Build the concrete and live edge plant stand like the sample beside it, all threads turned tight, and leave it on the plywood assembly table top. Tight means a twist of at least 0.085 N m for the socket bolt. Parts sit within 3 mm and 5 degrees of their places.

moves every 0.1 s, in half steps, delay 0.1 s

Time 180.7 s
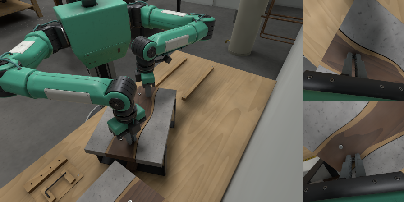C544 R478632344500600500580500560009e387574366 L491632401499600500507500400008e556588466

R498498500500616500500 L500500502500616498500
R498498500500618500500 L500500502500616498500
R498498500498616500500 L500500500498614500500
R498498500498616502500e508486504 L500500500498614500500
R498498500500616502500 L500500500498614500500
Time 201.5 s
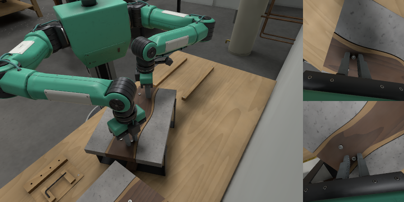C544 R478633343500600500575500566018e387575365 L491632402500600500501500400019e556589467

R498498502500500500482 L500498502500500500481
hold
hold
hold
R498498500500508500500 L498500502500508500500
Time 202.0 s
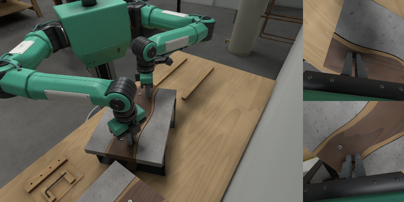C544 R478633344500600500574500567008e387575365 L491632401499600500501500400008e556589467

R498498500500544500500 L498500502500546500500
R498498500498584500500e506492502 L498500502500586500500
R498498500498604500500 L498500502500608500500
R498498500500608500500 L498500502500612500500
R498498500500608500500 L498500502500614500500
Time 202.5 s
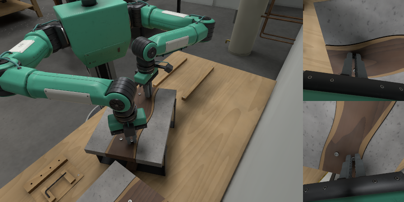C544 R478633344500600500599500514008e387574366 L491632401499600500442500419008e556590466

R498498500498608500500e504486504 L498500502500612500500
R498498500498608500500 L498500502500612500500
R498498500500612502500 L498500502498614500500
R496498500500610502500 L498500502498614500500
R496498500498610500500 L498500502500616500500e500498500
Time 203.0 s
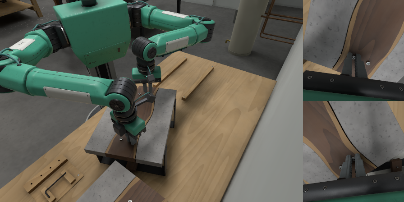C544 R478633344500600501566501425008e387571366 L491632401499600500400499508008e556591466

R496498500498608500500 L498500502500614498500
R496498502500608502500 L498500502500614498500
R496498502500606502500e510488504 L498500502500612500500
R496498502498606502500 L500500502500612500500
R498498502498608502500 L500500502498612500500
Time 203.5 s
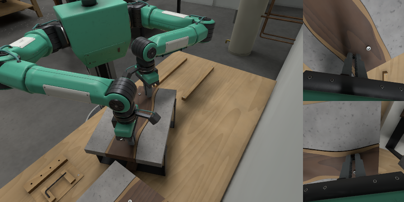C544 R478633343501600501475501403008e387568367 L491632401499600500456500590008e556590466

R498496502500608500500 L500500502500612500500
R498496502500608500500e510484506 L498500502500614500500
R496496502500608502500 L498500502500612500500
R498496502500608502500 L498500502498614500500
R498496502500608502500 L498500502498614500500
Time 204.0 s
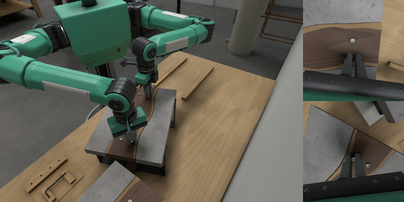C544 R478633343500600501405501468008e388564368 L491632402499600500554500584008e556591466

R498496502498608500500 L498500502500614500500
R498496502498608500500 L500500502500614498500
R498496502500610500500e512482508 L500500502498616500500
R498496502500608500500 L498500502498614500500
R498496502500610500500 L498500502500614500500
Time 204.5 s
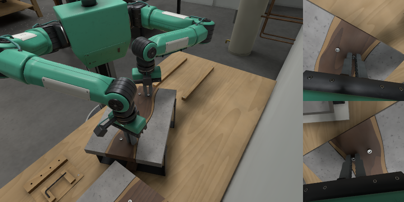C544 R478633343501600500420500560009e389560370 L491632402499600500600501497008e556592466

R498496502500608502500 L498500502500606498500
R500496502500608500500 L498500502500568500500
R500496502500600500510 L498500502500528500510
R500496502500564500500
R500498502500526500500
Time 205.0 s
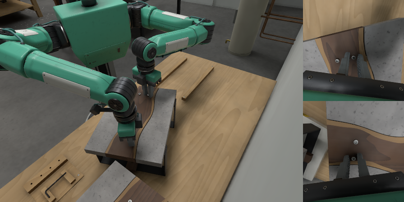C544 R478633343500600500501500600019e391555372 L491633402499600500580501440018e556592466

hold
hold
hold
L500498502500462500500
L500498502500426500500
R498498502 L500498502500410500500
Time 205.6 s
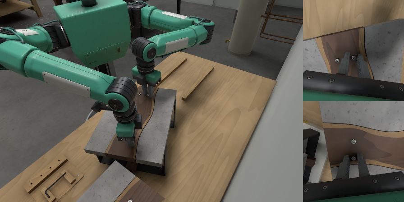C544 R478633343500600500506500600019e391554372 L491633402499600500585500448018e556592466

L500498502500416500500
L500498500500446500500e500498500
hold
L498500502
L498500504500500500482
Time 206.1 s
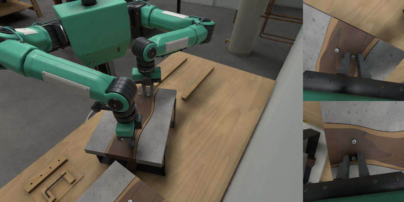C544 R478633343500600500506500600019e391554372 L491632401500600500600500502018e556591466

hold
hold
hold
L500498502500506500500
L500498502500536500500
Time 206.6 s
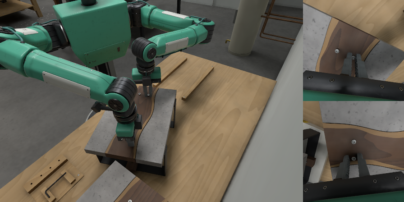C544 R478633343500600500506500600019e391554372 L491633402500600500600500502009e556592466

L500498502498570500500
L500498502498588500500
L500498502500586500510
L500498502500556498500
L498498502500522498500
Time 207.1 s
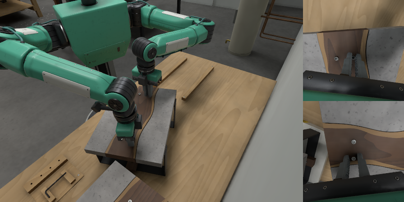C544 R478633343500600500506500600019e391554372 L491633402499600500585501448015e556592466

L498498502
hold
hold
R498476504 L500478502
R496452506500496500505 L502456506500498500505
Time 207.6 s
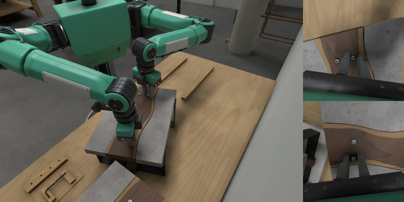C544 R478633343500600500506500600019e391554372 L491632402500600500580500440019e556592466

R482440516500486500500 L508440522500490502500
R467444525500478500506 L517440540500480500510e521466530
R457456533500470500500e456476507 L529450557500472500500e533450551
R453468537500466500506 L533464567500468500508e537458561
R453474537500464500500 L537468571500466500500e539470567
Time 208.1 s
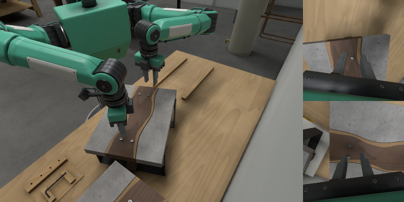C544 R471620348500600500488500599036e384548374 L496619410499600500588500453040e560583472

R451482537500464500506 L535476571500466500507e535486565
R451480537500462500500 L533474567500468500500e531490563
R451476537500464500505 L531476561502470500503e527492559
R453478537500466502500 L523480548502476500500e519492546
R455480535500468502503 L517484534500482500500
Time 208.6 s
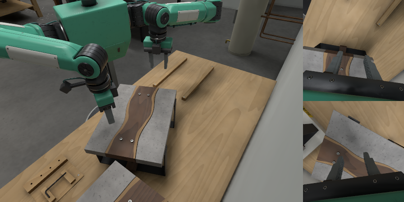C544 R458615358500600500456500590047e369543374 L505613427500600500598500480050e569578489

R465486527500474502500 L508492520500492500500
R476488518502482500500
R488494510502490500500
R494498504
R498498504
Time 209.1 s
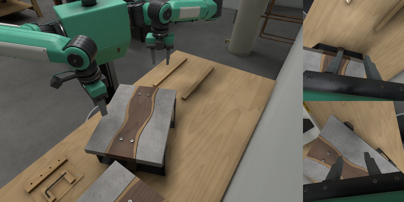C544 R452612363500600500441500581050e360543375 L506612430500600500599500486050e570577494

hold
hold
hold
hold
hold
hold
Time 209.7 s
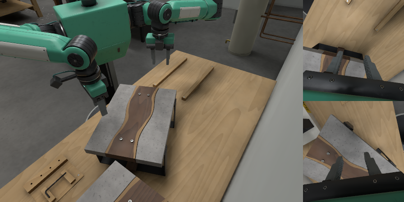C544 R452612363500600500441500581050e360543375 L506612430500600500599500486050e570577494

hold
hold
hold
hold
hold
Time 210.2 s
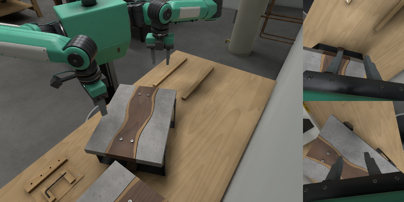C544 R452612363500600500441500581050e360543375 L506612430500600500599500486050e570577494

done
